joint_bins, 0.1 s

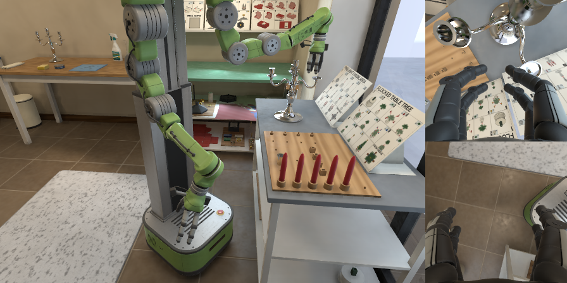R joints 8 -24 47 52 127 102 6, 341 -328 672, -20 -34 -92, -75 66 -8, 126, tips 18 -74 147, 18 74 147, -18 74 147, -18 -74 147. L joints 59 23 64 30 74 -161 -68, 360 640 1038, 2 -2 -100, -13 99 -2, 29, tips 18 22 147, 18 -22 146, -18 -22 147, -18 22 146. Torso joints 725. Base. Camera 850 -750 1379, -57 66 -49, 76 65 -1

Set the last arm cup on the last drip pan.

128 128 128 128 128 128 128 255 128 128 128 128 128 128 128 128 128 128 128 128 120 114 137 133 125 132 134 58 128 128 128 128 128 128 128 128 128 128 128 128 128 128 128 128
